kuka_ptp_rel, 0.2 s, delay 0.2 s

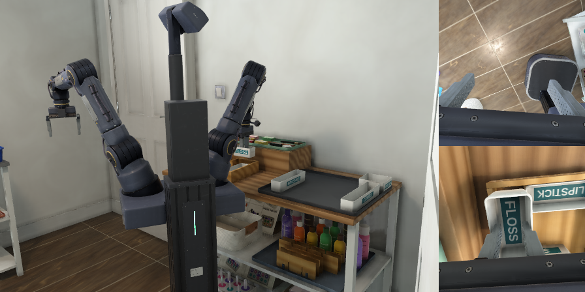R joints 56 13 29 106 -29 57 134, 358 -430 128, 0 0 -100, -54 84 0, 30. L joints 19 9 -3 82 -18 82 -20, 400 436 275, 0 0 -100, 0 -100 0, 110. Torso joints 484. Base. Camera -1397 293 552, 93 -31 -21, -32 -95 -2

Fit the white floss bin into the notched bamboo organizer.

R: PTP_REL {A1 1.75, A2 1.95, A3 1.94, A4 0.28, A5 -2.43, A6 -0.77, A7 1.83}
R: GRIP(37.9)
L: PTP_REL {A1 0.01, A2 0.03, A3 -0.01, A4 0.03, A5 0.00, A6 -0.05, A7 0.01}
